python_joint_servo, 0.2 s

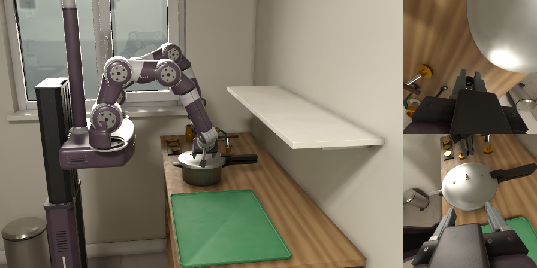R joints -3 18 63 74 -103 -51 33, 436 3 1036, 7 76 -65, 100 -10 0, 70. L joints 14 47 9 100 -5 16 -83, 485 301 979, 12 6 -99, -95 -28 -13, 20. Torso joints 844. Base. Camera 174 -1520 1601, 16 94 -29, 99 -16 0
right.servo_j([-0.060, 0.310, 1.098, 1.291, -1.791, -0.885, 0.578])
right.gripper.move(0.070)
left.servo_j([0.245, 0.820, 0.161, 1.748, -0.088, 0.280, -1.444])
left.gripper.move(0.020)
torso.move(0.844)
base.move(0.000, 0.000, 0.000)

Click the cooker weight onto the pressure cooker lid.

right.servo_j([-0.060, 0.308, 1.099, 1.292, -1.790, -0.884, 0.577])
left.servo_j([0.238, 0.755, 0.189, 1.817, -0.054, 0.184, -1.315])
left.gripper.move(0.000)
